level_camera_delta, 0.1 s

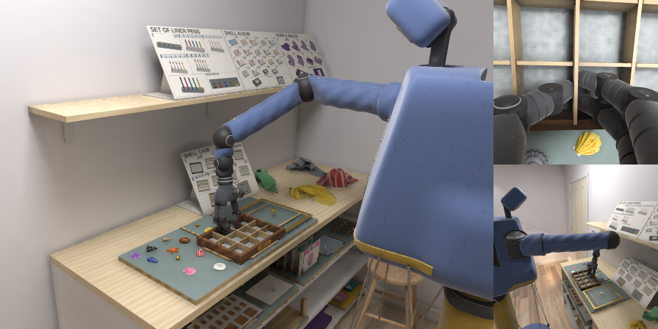R -46 719 1430, 11 98 -17, -64 -6 -76, 0, tips 0 -12 177, 15 10 178, -15 11 178. Base. Camera 772, 1 30 95, 100 -3 0

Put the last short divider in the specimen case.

R501502500505499506500t500505498i500497499m500497499 B500500500
